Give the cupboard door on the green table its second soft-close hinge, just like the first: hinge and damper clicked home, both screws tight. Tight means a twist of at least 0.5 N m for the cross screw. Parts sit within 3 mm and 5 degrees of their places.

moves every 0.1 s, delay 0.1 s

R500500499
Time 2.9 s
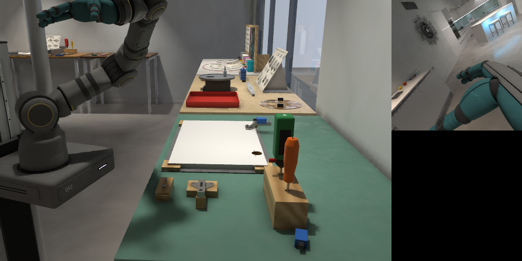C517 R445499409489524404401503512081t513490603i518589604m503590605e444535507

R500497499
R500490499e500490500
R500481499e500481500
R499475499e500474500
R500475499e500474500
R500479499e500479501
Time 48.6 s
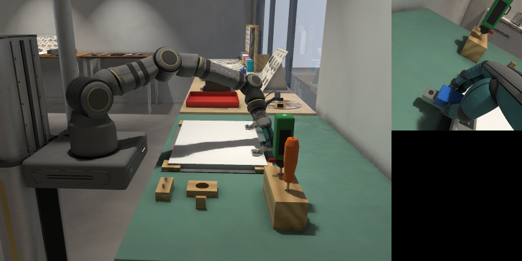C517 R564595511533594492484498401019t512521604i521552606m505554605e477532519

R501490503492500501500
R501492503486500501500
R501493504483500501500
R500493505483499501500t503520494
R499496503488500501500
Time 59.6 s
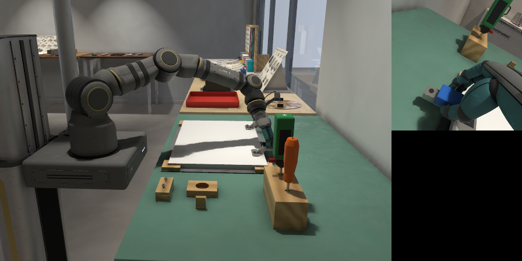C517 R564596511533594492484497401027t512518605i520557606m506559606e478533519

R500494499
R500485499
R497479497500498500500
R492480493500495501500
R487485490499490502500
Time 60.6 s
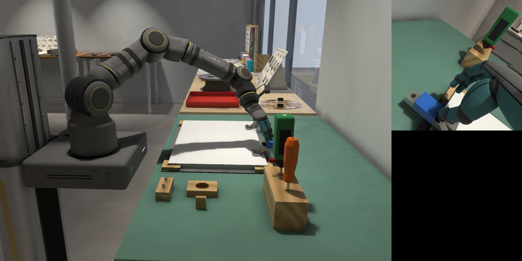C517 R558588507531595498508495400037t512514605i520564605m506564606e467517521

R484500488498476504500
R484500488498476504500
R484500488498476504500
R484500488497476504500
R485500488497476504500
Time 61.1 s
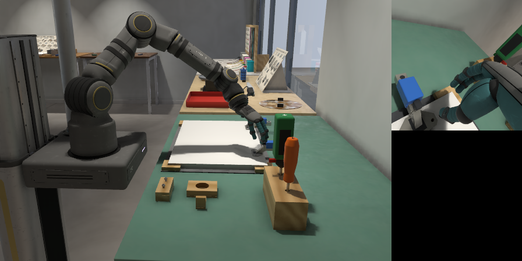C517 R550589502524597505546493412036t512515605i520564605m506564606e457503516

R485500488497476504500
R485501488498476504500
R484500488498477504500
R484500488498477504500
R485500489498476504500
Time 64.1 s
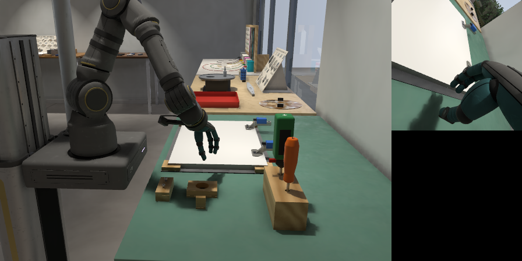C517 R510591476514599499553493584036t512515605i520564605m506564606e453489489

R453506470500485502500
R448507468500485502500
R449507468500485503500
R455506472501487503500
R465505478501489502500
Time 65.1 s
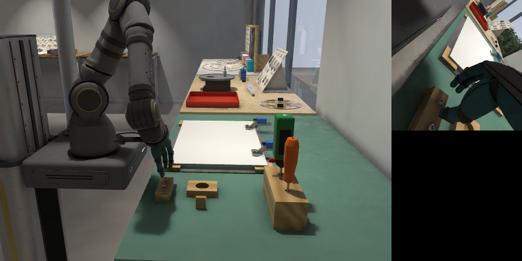C517 R481595458510599504524494597036t512515605i520564605m506564606e459492481

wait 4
R501500500
hold
hold
R501505499t500506500i500494500m500494500
R501510499i500489500
R501513499t500506500i500494500m500494500
R501512499t500505500i500494500m500494500
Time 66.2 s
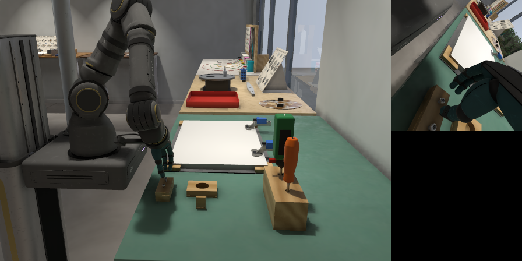C517 R481596458510599504524494597028t512519605i520559606m506560606e461493481

R500511500t500501499i500498499m500498499
R500509500t501507498i499495499m500496498
R500506500t500502500i500499500m500498500
Rt500504499i500498500m500497499
Rt501512496i499494498m499494498
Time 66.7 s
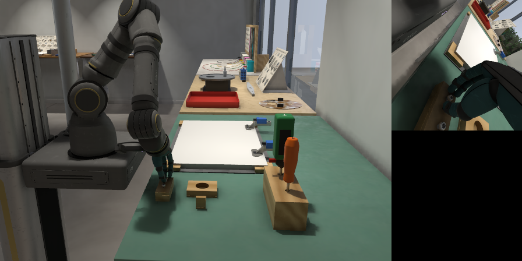C517 R481601458510599504524494597015t513526604i520552605m506554605e466496480

Rt502521492i498489496m499489495
Rt502516494i499492497m499492497
Rt499490504i501506502m501505503
Rt498486505i501508503
Rt497485504i501508502m501507503
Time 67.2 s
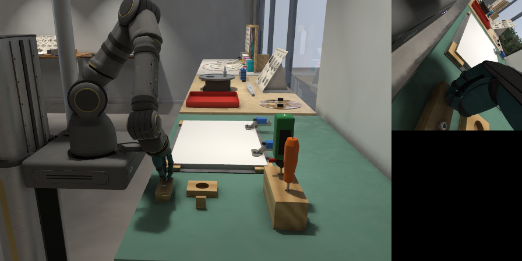C517 R481601458510599504524494597000t515535601i519548604m505548603e466496480

Rt499494501i500503501m500503501
Ri500499500m500500499
R500501499t500505500i500494499m500494499
Ri500493499
Rt500505500m500495500
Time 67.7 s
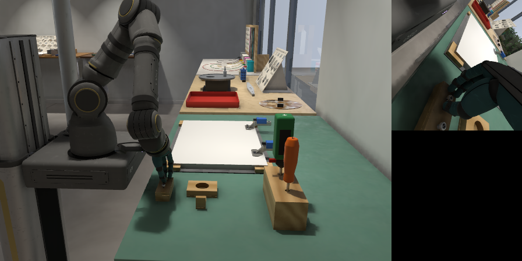C517 R481601458510599504524494597014t512526605i520553606m505553605e466496480

Rt501504499i500499500m500499500
Rt501504499i500499500m500499500
R500501500500500500500t501504499
R500500500
hold
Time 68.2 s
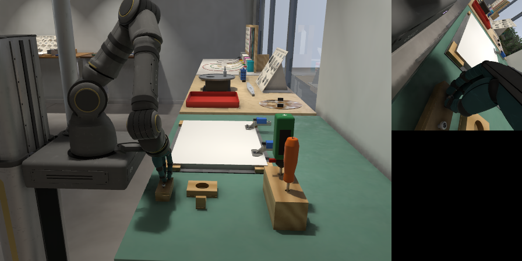C517 R481601458510599503524494597005t512531604i520548605m505548605e466496480

hold
hold
R500499500
R500498500
R500495499
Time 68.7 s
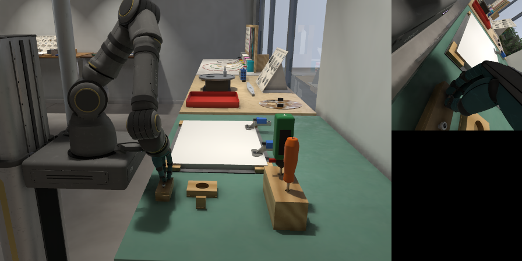C517 R481601458510599503524494597004t513531604i520548605m506548605e466496480

R501492499e495496504
R501487499e490493505
R501485500
R500488500
Rt500501500
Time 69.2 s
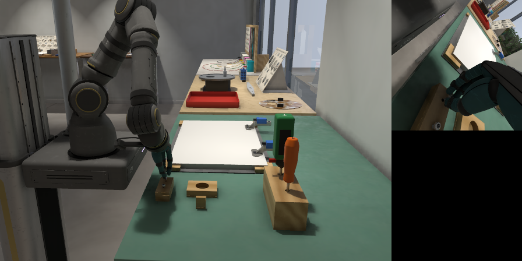C517 R481596458510599503524494597004t513532604i520548605m505548605e461493481

hold
Ri500499500
Rm500499500
Rt500502500i499498500
R502496501t500502499
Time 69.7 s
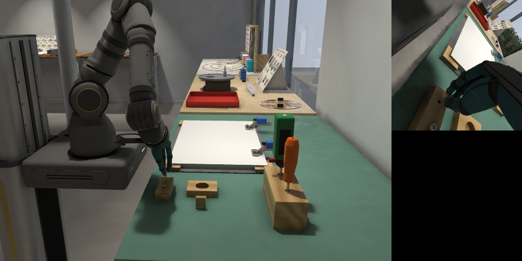C517 R481595458510599503524494597004t513531604i520548605m506548605e461493481

R504488504t500503499m500498499
R513485512501501499500
R524490524502503497500i500498499
R536496535504504494500m500499500
R543501542504505493500
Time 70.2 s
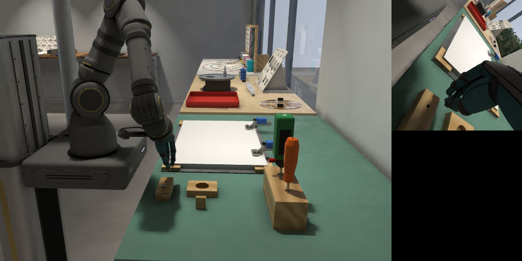C517 R486592463512599504525493596003t513532604i520547605m506547605e454490484

R547503546505506492500
R548503548505506492500
R548503549505506492500
R548503548505506492500e511508519
R549504548505506492500
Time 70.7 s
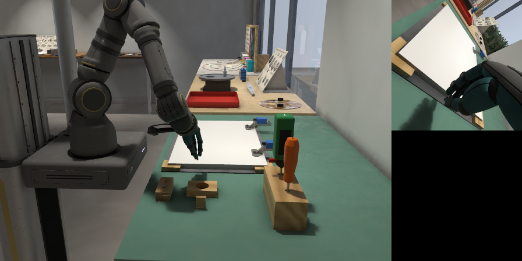C517 R504593481522597509531485594003t512532604i520547605m506548605e455490488

R549504548505507492500
R549504548505507492500
R548503548505506492500
R544503545505506492500
R539504539504505493500
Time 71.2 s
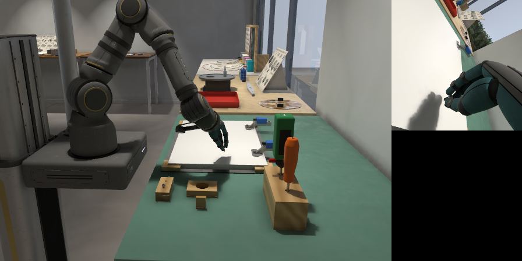C517 R525594502533594513538475589003t512532604i520547605m506548605e461495496

R533505531503504495500e511515518
R527506524
R523508519501501498500
R520508516
R515507511
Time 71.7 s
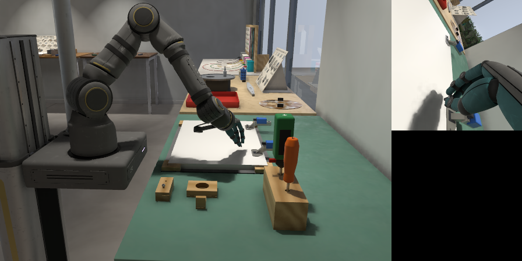C517 R539596515539591515540469586003t512532604i520547605m506548605e466501503

hold
hold
hold
hold
R508501498502500493500
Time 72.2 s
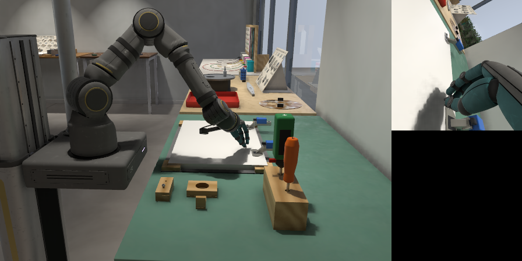C517 R543598518540591515540469586003t512532604i520547605m506548605e468504505

R516502496505500487500
R518504495506500485500
R516505495505500487500
R508505496503500491500
R502504497
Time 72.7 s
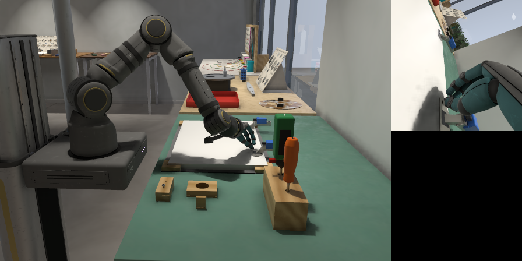C517 R549599517553582520534458584003t512532604i520547605m506548605e473509505

R498503498500500499500
R498502499499500503500
R500500500497500509500
R503498501495500516500
R505497501493500520500
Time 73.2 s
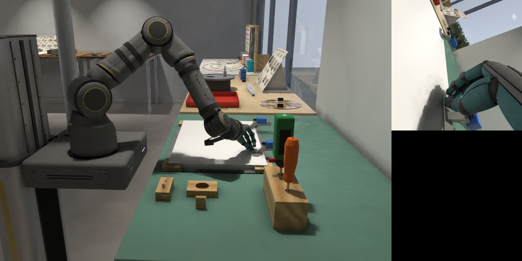C517 R549601517548586518536462585003t512532604i520547605m506548605e473509504

R506497500492500521500
R506498500492501518500
R505499500494501515500
R504501500496501510500
R504502500
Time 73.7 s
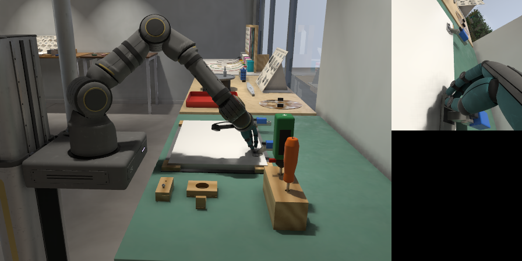C517 R550601517525596509544481588003t512532604i520547605m506548605e473509505

R502501500499500502500
hold
R500500499
hold
hold
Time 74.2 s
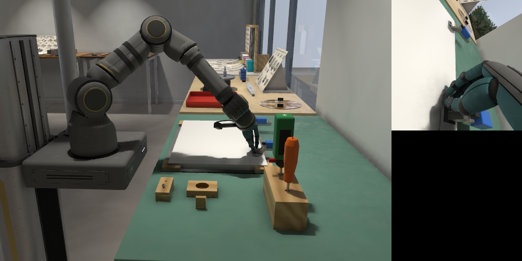C517 R551601517523597508545482588003t512532604i520547605m506548605e473509505

Rt500501500i500499500
Rt499500500i500499500m500499500
Rt500499500i500501500m500501500
Rt500498500i500502500m500502500
Rt500497500i500503500m500503500
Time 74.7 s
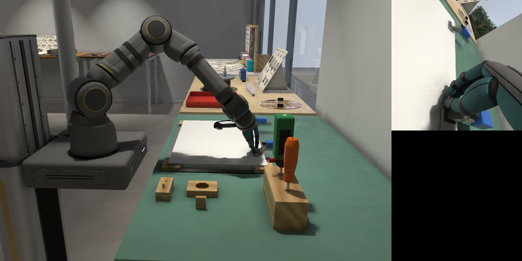C517 R551601517523597508545482588004t512531604i520548605m506548606e473509505

Rt500497500i500503500m500504500
Rt500495500i500504500m500504500
hold
Rt501496500
hold
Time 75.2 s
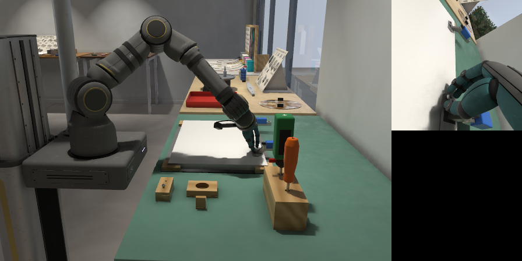C517 R551601517523597508545482588014t512526604i520553605m506553605e473509505

Rt501497500
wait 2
R500499499
R498495498
R495488495
R487485486500499501500t500501501e490488497
R475488474499497502500
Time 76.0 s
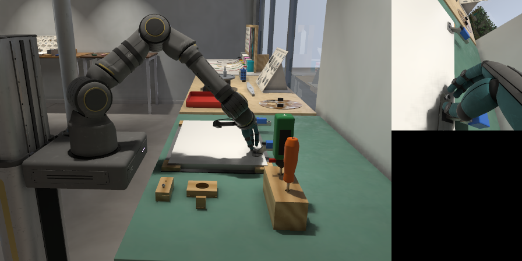C517 R550599517523597508545482588016t513524604i520553605m506553605e472508505

R463494463499496502500
R455497456499495502500t500501500
R452498452499495503500
R450498450498495503500
R450499450498495503500
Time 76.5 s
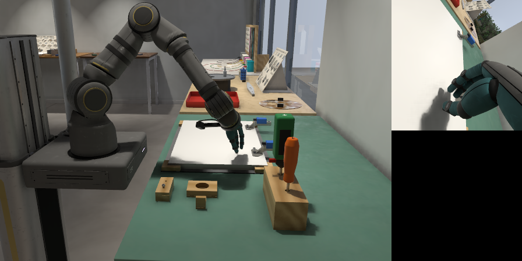C517 R533596500520598508540485590015t513526605i520553605m506553605e467501499

R449499450498495503500e491488483
R450498450498495503500e493491484
R450498450498495504500
R450498450498495504500
R449499450498495504500
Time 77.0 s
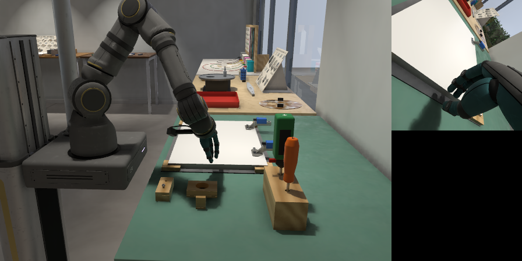C517 R509596477516599506533489594015t513526605i520553605m506553605e463495490

R450499450498495503500
R450499450498495503500
R452498452498495503500
R455498455498495503500
R462499462498495503500
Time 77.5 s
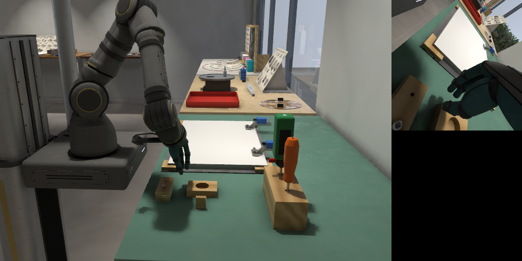C517 R491595458513599504527492596015t513526605i520553605m506553605e463494483

R470500470
R480500479499498502500
R489499488
hold
R499500499
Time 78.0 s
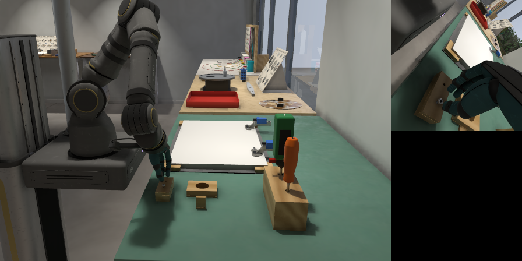C517 R480595448511599504524494597015t513526605i520553605m506553605e466496477

hold
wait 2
R501507499
R501513499e514510497
R501517499
R500515499
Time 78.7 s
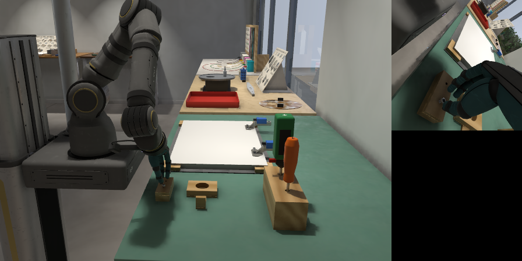C517 R480598448510599503524494597015t513526605i520553605m506553605e469499476

R500510500
hold
hold
hold
Rt500505500i500495500m500494500
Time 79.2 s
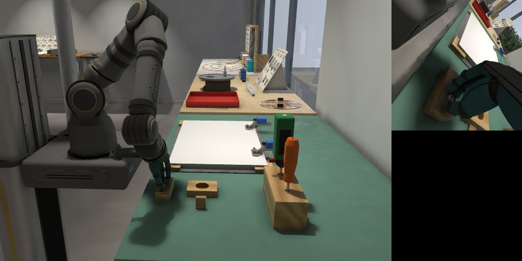C517 R480601448510599503524494597015t513526605i520553605m506553605e471500475

hold
Rt500504500i500497500m500497500
Rt500504499i499498499m500498499
Rt500504499i500498499
hold
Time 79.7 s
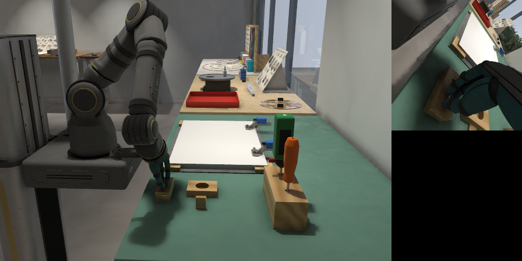C517 R480601448510599503524494597005t513530604i520548605m506548605e471500475

Ri500499500
hold
hold
R500499499
R500498499
